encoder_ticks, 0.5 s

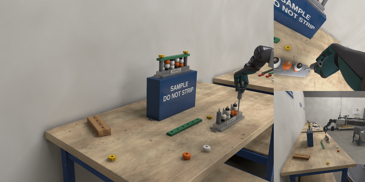R joints 27 94 138 10 -58 -21, 708 -291 158, -1 -3 -100, 99 -17 -1, 16, tips 15 31 122, 21 62 123, 4 63 124, -13 56 120, -28 58 108. Torso joints 670. Base. Camera -78 921 526, 79 -55 -27, -58 -82 0
2357,3113,138,2167,1382,1814,16,15,31,122,21,62,123,4,63,124,-13,56,120,-28,58,108,670,0,0,2048

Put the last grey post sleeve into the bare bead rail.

2356,3108,138,2168,1388,1813,1,15,35,121,20,62,123,4,60,122,-13,56,120,-27,58,108,670,0,0,2048
